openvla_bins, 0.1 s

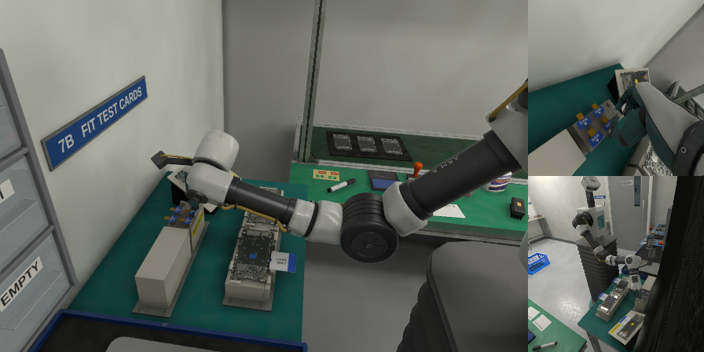R -174 64 847, -19 84 51, -32 -54 78, 6, tips 17 32 107, 18 63 108, 6 43 74, -10 40 66, -22 39 59. Base. Camera 594, 4 -86 -51

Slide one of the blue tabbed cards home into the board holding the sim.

130 131 126 128 148 142 16 128 128 128 128 128 128 128 128 128 128 128 128 128 128 128 128 128 128
